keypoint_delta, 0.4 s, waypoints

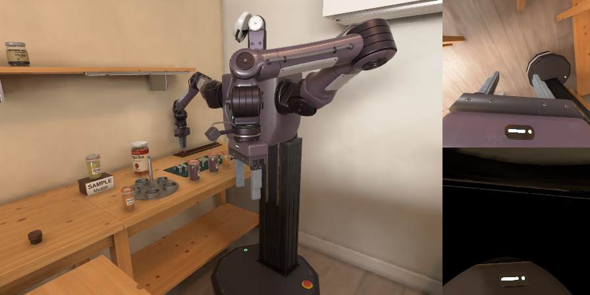R -269 435 1762, 0 100 0, 51 0 86, 20. L 55 261 614, 1 100 0, -37 0 93, 73. Base. Camera 494, -1 25 97, 100 3 0

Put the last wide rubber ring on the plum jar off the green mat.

R505529501 L500500500500500500500500500 B500500500
